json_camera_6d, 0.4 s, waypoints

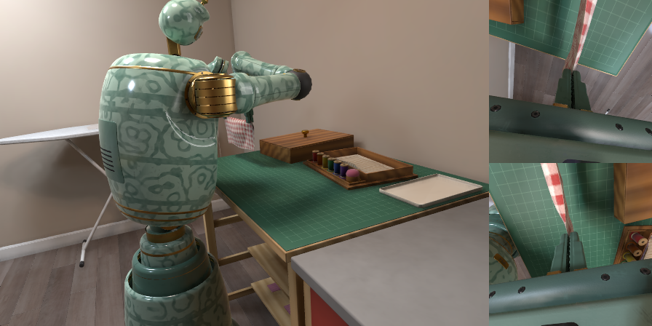R 20 -167 1315, 14 95 29, 88 -25 41, 2. L -81 -208 1504, 12 95 28, -88 23 -41, 2. Base. Camera 1164, -8 -96 -26
{"right": {"position": [0.020, -0.167, 1.315], "rotation": [-0.457, -0.194, 0.868, 0.878, -0.254, 0.405], "gripper": 0.002}, "left": {"position": [-0.081, -0.208, 1.504], "rotation": [0.451, 0.197, -0.870, -0.884, 0.231, -0.406], "gripper": 0.002}, "base": [0.000, 0.000, 0.000]}

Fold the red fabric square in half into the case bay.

{"right": {"position": [0.020, -0.169, 1.315], "rotation": [-0.456, -0.193, 0.869, 0.878, -0.255, 0.405], "gripper": 0.001}, "left": {"position": [-0.081, -0.211, 1.504], "rotation": [0.456, 0.195, -0.868, -0.881, 0.237, -0.409], "gripper": 0.000}, "base": [0.000, 0.000, 0.000]}
